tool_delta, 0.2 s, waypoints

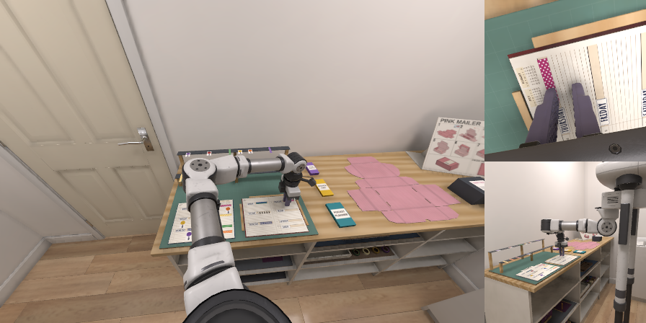R 205 612 466, 1 100 -5, 9 -5 -100, 17. Base. Camera 1479, 0 63 78, 100 0 0

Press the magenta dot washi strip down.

R511501498500500500501
